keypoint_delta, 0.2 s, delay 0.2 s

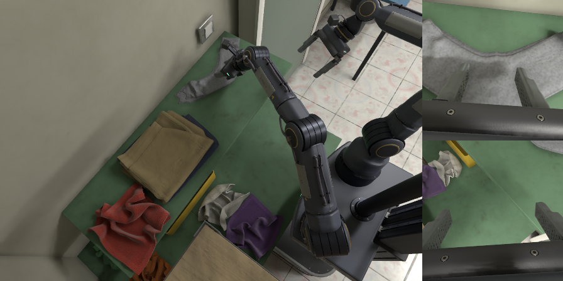R 270 813 642, -67 71 -23, -32 0 95, 110. L -42 906 705, -54 74 39, 59 0 81, 60. Base. Camera 2070, -9 91 40, 100 10 0

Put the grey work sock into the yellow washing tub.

R500500500 L501509499
